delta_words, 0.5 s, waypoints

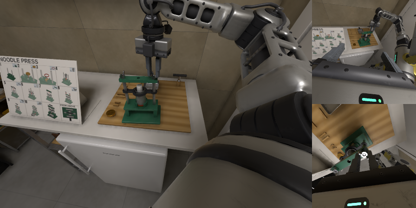R -9 212 403, 0 100 0, 92 0 -39, 23. L -372 -92 9, 45 49 75, 86 0 -51, 110. Base. Head -42 43. Camera 466, 0 68 73, 100 0 0

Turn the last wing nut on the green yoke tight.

R right 0 cw 1 open 39 L near 1 B500500500
